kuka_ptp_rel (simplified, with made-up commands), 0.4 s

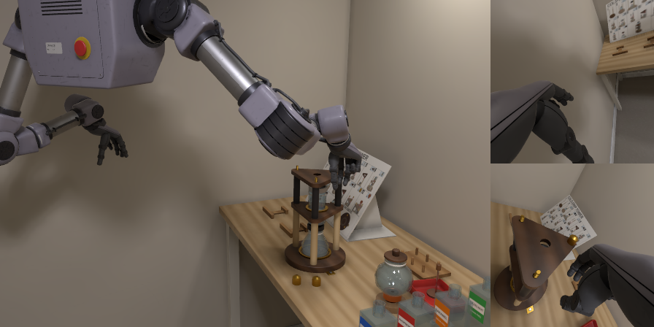R joints -19 50 109 33 -51 26, 417 -480 288, -2 1 -100, 100 -9 -3, 36, tips 15 21 124, 23 72 125, 5 72 126, -11 40 66, -27 37 59. L joints -27 14 133 7 -68 10, 333 306 291, 0 -1 -100, -100 1 0, 96, tips 15 12 123, 26 -105 124, 5 -106 125, -16 -106 122, -40 -102 103. Torso joints 777. Base. Camera -827 -835 706, 85 45 -27, 47 -88 -1

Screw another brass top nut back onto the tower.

R: PTP_REL {A1 -7.74, A2 -2.81, A3 -5.30, A4 10.50, A5 13.18, A6 -23.55}
R: GRIP(36.1)
